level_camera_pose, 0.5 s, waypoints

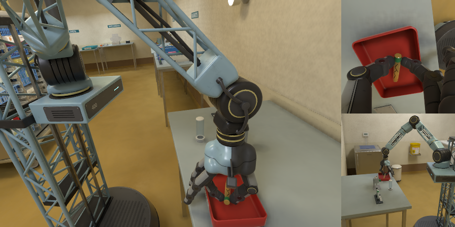R 113 417 352, 0 100 0, -96 0 28, 10, tips 0 -19 176, 30 98 175, 0 14 178, -30 95 176. Camera 462, -4 43 90, 100 8 0
R528604338500600500404500528010t500500500i500500500m500500500r500500500

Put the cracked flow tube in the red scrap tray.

R528608337500600500404500528000t500507497m500489496
